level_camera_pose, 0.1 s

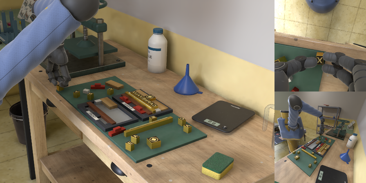R -335 710 1616, 0 100 0, -64 0 77, 11, tips 0 -18 159, 15 15 160, -15 15 161. Base. Camera 1626, 0 42 91, 100 -1 0
R416677654500600500436500577011t500500500i500500500m500500500 B500500500

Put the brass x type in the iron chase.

R416676654500600500436500577000t500507496i500495497m500494497
